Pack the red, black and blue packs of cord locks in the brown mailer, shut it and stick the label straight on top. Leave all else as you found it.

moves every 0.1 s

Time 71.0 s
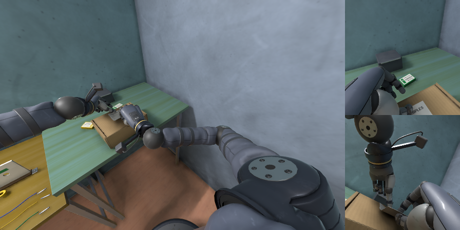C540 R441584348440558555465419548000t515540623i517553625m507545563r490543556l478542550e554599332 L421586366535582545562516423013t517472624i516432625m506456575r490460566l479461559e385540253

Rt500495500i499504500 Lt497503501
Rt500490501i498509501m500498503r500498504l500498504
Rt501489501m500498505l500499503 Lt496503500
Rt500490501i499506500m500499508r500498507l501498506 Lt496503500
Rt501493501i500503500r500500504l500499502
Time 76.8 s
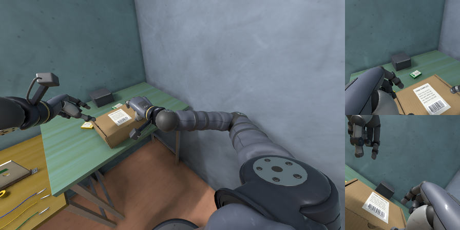C540 R453580350451574546446433551032t515514624i515579625m506543574r490540566l479539559e566583336 L421566332535582545562516423036t515488624i515419626m506456575r490460566l479461559e373529225

hold
hold
R499500499
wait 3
R500494500t500492500i500508500
R500487500t500491500i500509500
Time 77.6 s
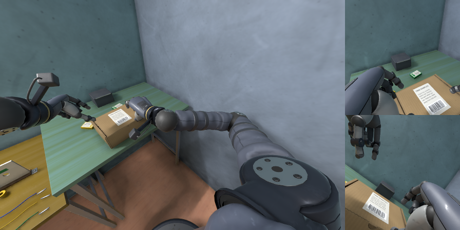C540 R453579350451574546446433551034t515513624i515581625m506543574r490540566l479539559e565583337 L421566332535582545562516423036t515488624i515419626m506456575r490460566l479461559e373529225

R500477500
R500469500
R500465499
R500466499
R500474500
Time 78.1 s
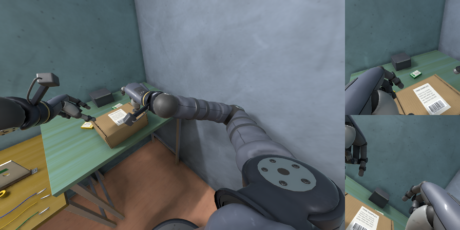C540 R453563350451574546446433551045t515506624i515588625m506543574r490540566l479539559e561576340 L421566332535582545562516423036t515488624i515419626m506456575r490460566l479461559e373529225

R500483500
R500492500
hold
R500500500
hold
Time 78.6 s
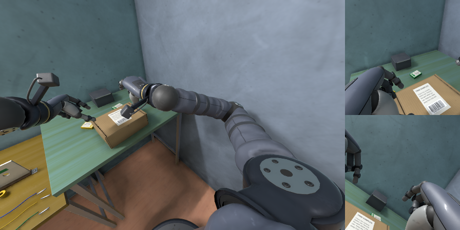C540 R453559350451574546446433551045t515506624i515588625m506543574r490540566l479539559e559574341 L421566332535582545562516423036t515488624i515419626m506456575r490460566l479461559e373529225

hold
hold
hold
hold
hold
